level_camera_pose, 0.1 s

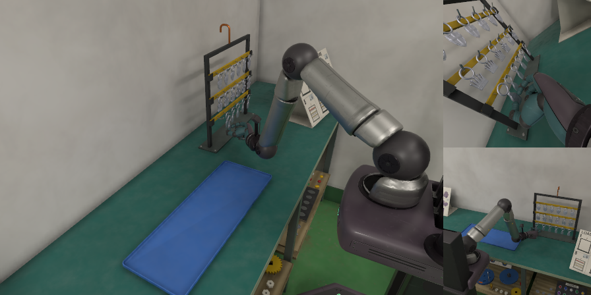R 20 621 1123, -88 17 44, 46 4 89, 8, tips 18 30 106, 19 63 108, 6 45 63, -10 42 56, -22 42 51. Base. Camera 1496, -1 54 84, 100 1 0
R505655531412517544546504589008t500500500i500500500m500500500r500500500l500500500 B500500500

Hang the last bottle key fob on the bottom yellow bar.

R504655533413513548548500588000t500508496i501491496
